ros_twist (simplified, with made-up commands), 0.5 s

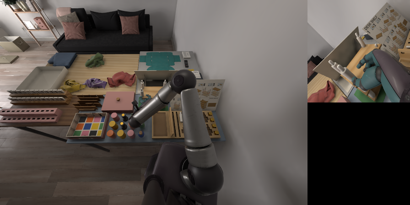R 397 421 240, 68 64 -37, 68 -73 -1, 15, tips 15 26 124, 15 68 126, 6 44 74, -10 40 66, -22 39 60. Camera 6 183 868, 50 20 -84, 38 -92 0

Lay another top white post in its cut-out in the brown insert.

twist: {linear: {x: 0.009, y: 0.008, z: -0.004}, angular: {x: 0.02, y: -0.01, z: -0.01}}
gripper: {position: 0.017}
thumb: {thumb_x: 0.000, thumb_y: -0.005, thumb_z: -0.001}
index: {index_x: 0.000, index_y: 0.005, index_z: 0.000}
middle: {middle_x: 0.000, middle_y: 0.000, middle_z: 0.000}
ring: {ring_x: 0.000, ring_y: 0.000, ring_z: 0.000}
little: {little_x: 0.000, little_y: 0.000, little_z: 0.000}
